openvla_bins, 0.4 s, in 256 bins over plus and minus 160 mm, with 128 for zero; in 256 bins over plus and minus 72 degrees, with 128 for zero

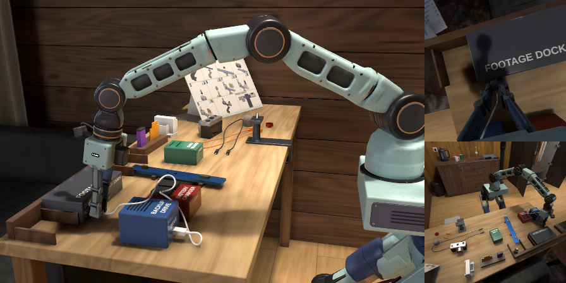R -270 155 1074, -19 92 34, 25 -29 92, 17. Base. Camera 506, -1 -95 -30

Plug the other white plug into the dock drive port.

127 127 128 128 128 128 16 128 128 128
